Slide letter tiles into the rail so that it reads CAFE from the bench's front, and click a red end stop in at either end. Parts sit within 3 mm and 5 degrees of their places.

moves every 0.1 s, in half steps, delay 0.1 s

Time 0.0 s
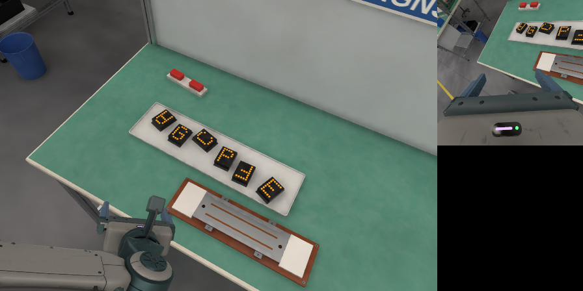C556 R462652310472564571593536505110e404570262

hold
B500500494
B500500479
B500500460
R502500498 B500500447
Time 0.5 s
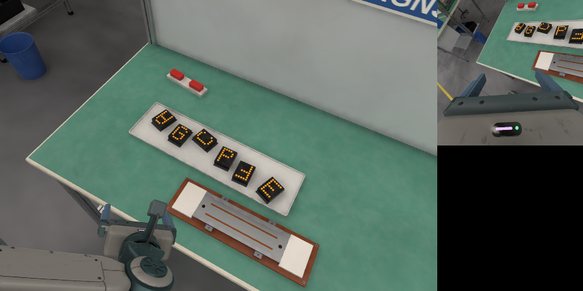C556 R464652307474564572593536502110e404570261

B500500446
R500500498 B500500457
B500500477
B506500491
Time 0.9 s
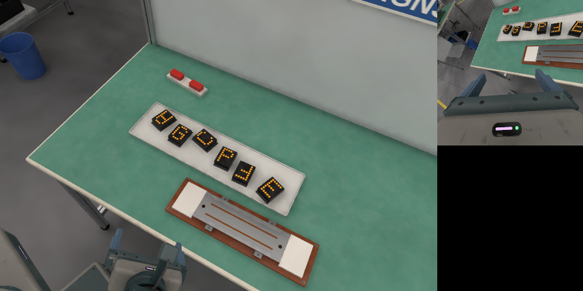C556 R472652293484564575593536489110e406570256

R498500504 B518500490
B535499479
R504502504 B548499468
B557498462
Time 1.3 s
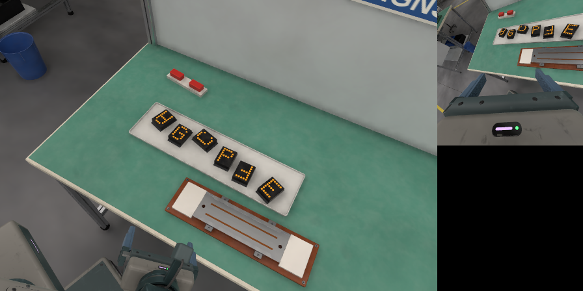C556 R480652295488564576592536485110e411570260

R502500498 B558498461
B554498463
B543499472
B528499482
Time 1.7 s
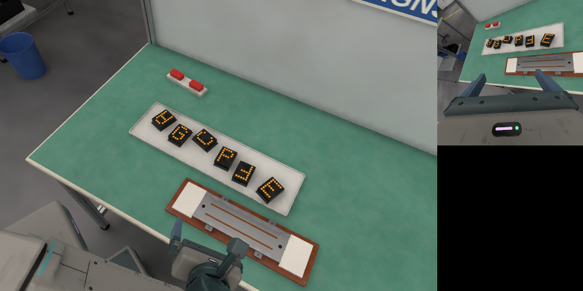C556 R502652298496564577590536475110e429570270

R496498500 B512500493
R496498500
hold
hold
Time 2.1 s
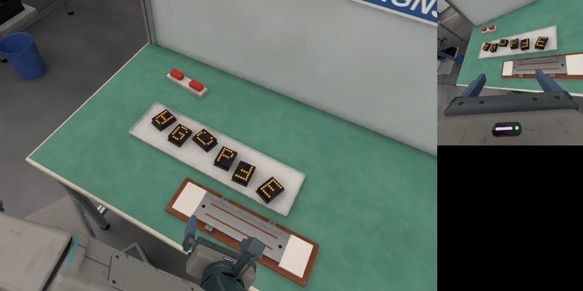C556 R506652299498564577589536473110e435570274

hold
hold
hold
R502500502
R508500508502500496500
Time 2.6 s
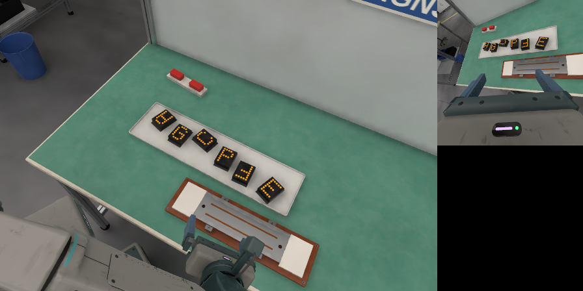C556 R506652299497564577589536473110e435570274

R519502521506502492500
R535504535510504488500
R548504550513506484500
R558504562515508479500
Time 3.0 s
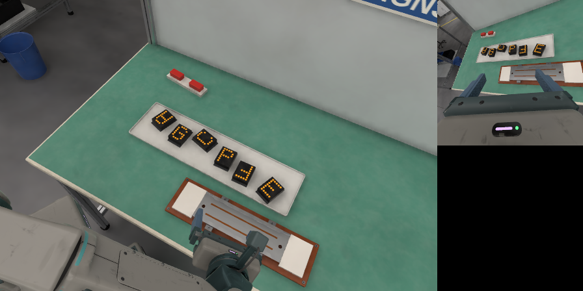C556 R511653304503560580591531473110e437570274

R567508571517510477500e537512515
R575512575519514475500e543514520
R581516579517518475500e545518524
R583522579513522476500e545520526
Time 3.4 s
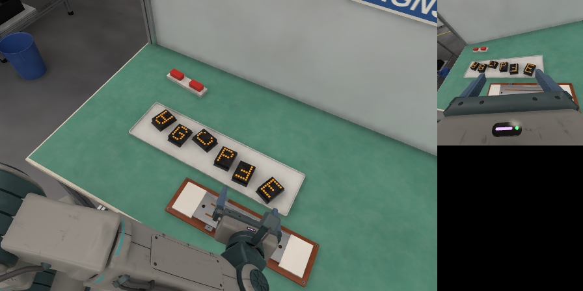C556 R526654319518549586593520469110e445573276

R581530579511526478500e547522532
R577542575507530482500e547524536
R569554569501532486500e544526540
R558564560496532490500e542528544
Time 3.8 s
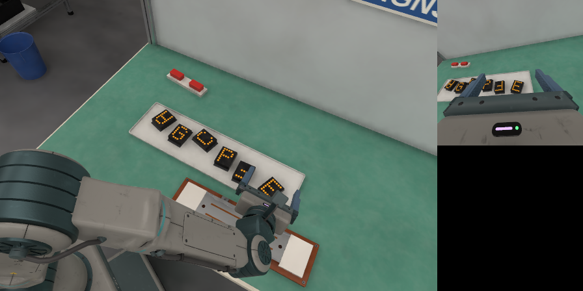C556 R542661334539540583588509454110e454577282

R546576554492530496500
R532584545488530500500
R519588539484528503500
R505590532484524507500
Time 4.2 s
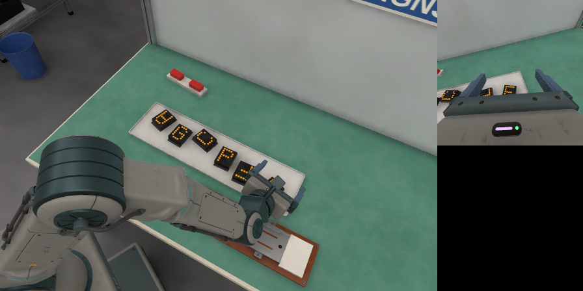C556 R551677345556543570577504436110e463583291

R497588528484520511500e522526545
R489580522484516511500e519524539
R483568517484512511500e513520533
R482556511486510509500e507516528
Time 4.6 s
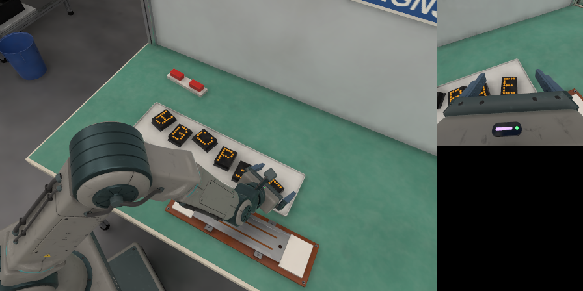C556 R550694350561555557568502426110e468589301

R486544509490508508500e505514522
R490528506494504506500
R494512502
hold
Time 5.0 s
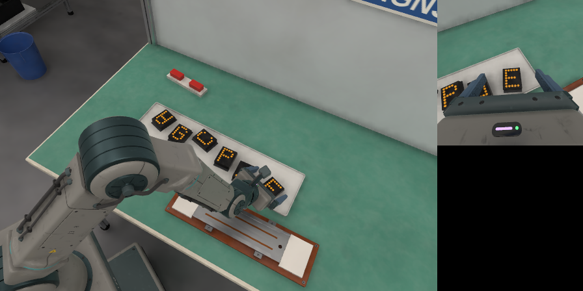C556 R548702352560562551564500423110e469592305

hold
R502504502500500500486
R508518506
R516536511500500500470
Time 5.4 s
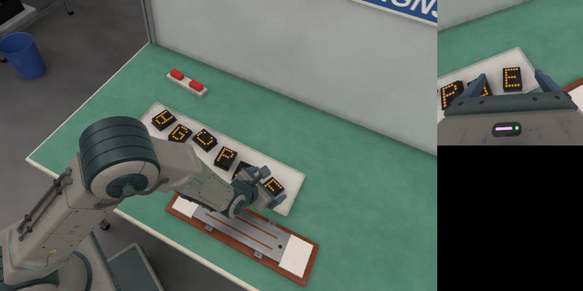C556 R548703352560562551564500423096e469592306

R521552515
R525560517
R518554513
R510538508500502498487
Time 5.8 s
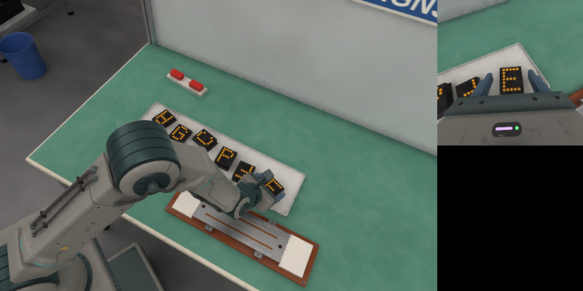C556 R552714355560562551564500423078e476600310

R502518502
R500508502500500500479
hold
hold
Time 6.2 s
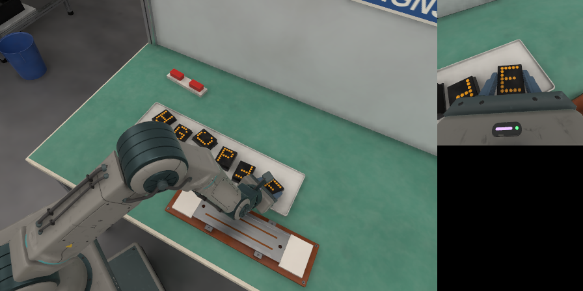C556 R553717356561561551564500423054e478604313

hold
R500500498
R500492498
R500480496
R505462486500496500500
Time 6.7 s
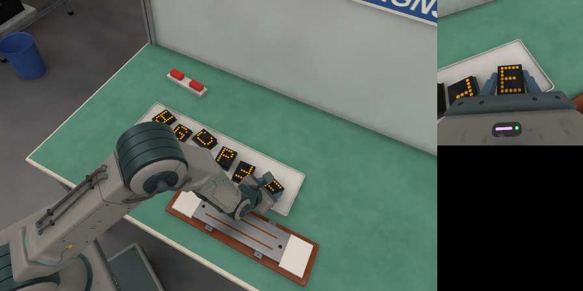C556 R553716355561562550564500423054e478604313

R509452470500492500500
R518454439500486500500
R525464413502480500500
R532476389502474500500
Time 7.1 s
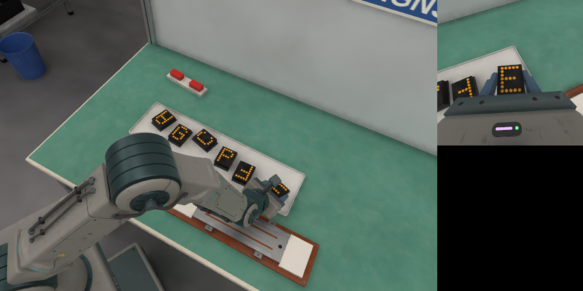C556 R555708347557561554569499428054e477598303

R535484379502470500500
R537494375500470500500
R533504377500470502500
R528512389500476502500
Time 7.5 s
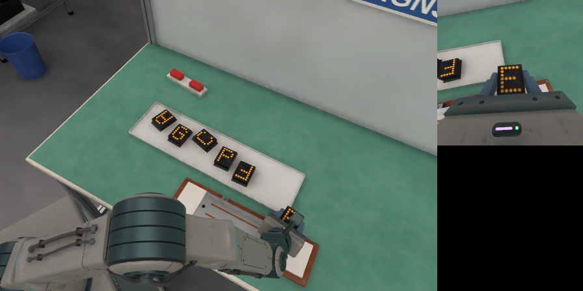C556 R562705323545561565582500443054e482599280

R524516407500480500500
R516516439500488500500
R509514464500494500500
R503506486
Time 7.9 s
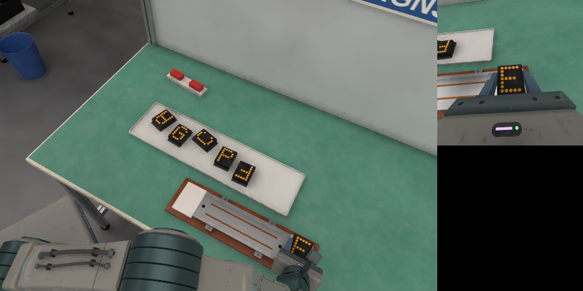C556 R566708306536561570588501453054e487606271

hold
hold
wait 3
R500500502
hold
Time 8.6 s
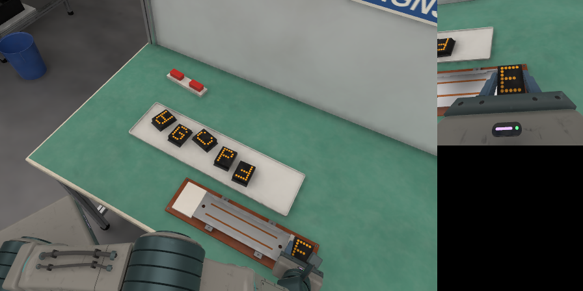C556 R567708305537561570589500454054e488607270

hold
hold
R496506502
R490514504
R484520505
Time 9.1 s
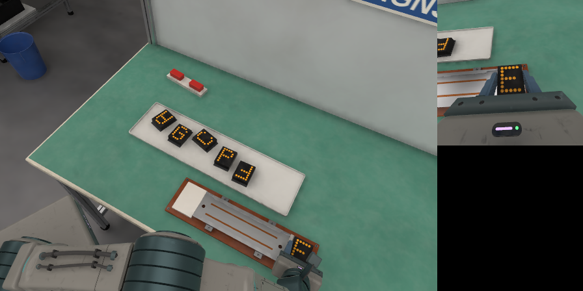C556 R566709305536561570589500454054e488607270

R480518507500498500500
R474516511
R469510515
R467504517
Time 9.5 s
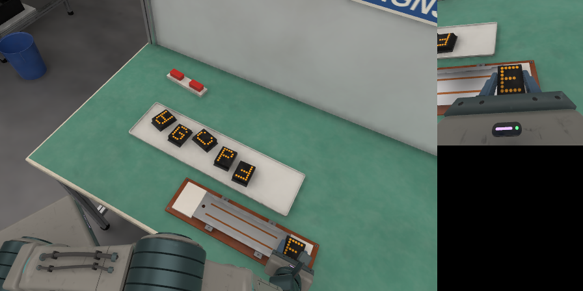C556 R562713307536561570589500454054e488608269

R465504519
R459502520
R453502524
R459500520
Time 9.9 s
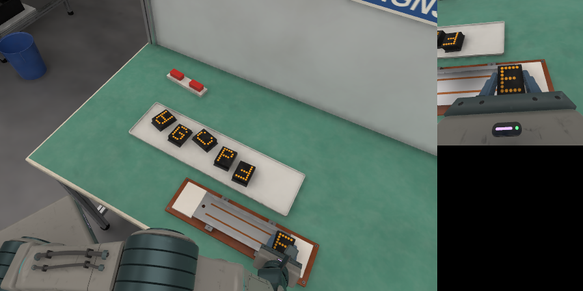C556 R554713311536561570589500454054e486604270

R471500515500500500510
R486500507500500500505
hold
hold
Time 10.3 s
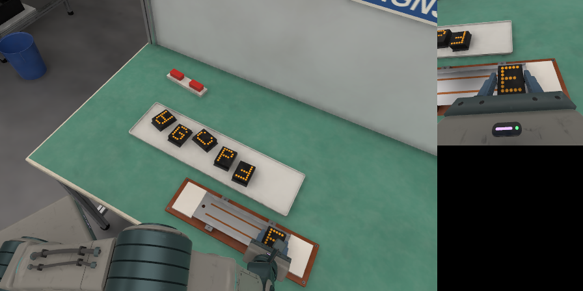C556 R549713314536561570589500454059e484602271

hold
hold
R500492500
R500482500
R500466504500504500500
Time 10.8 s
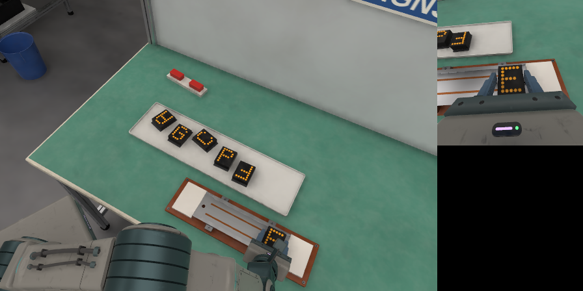C556 R549712314536561570589500454059e483601271

R498456512500510500508
R495454528500522500500
R490462542500534500509
R484474555500542500500e458458560
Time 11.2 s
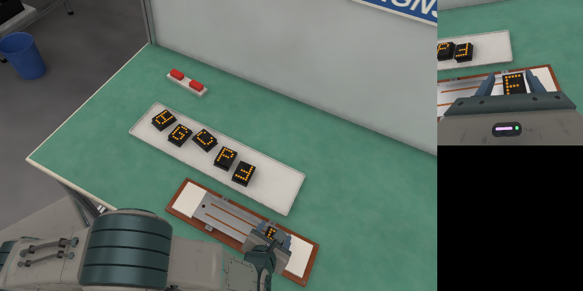C556 R549703317544561566583500445077e478595273

R482482559498548500509e456464592
R484490553498544500500e460474595
R486494540498536500500
R491496528500528500500
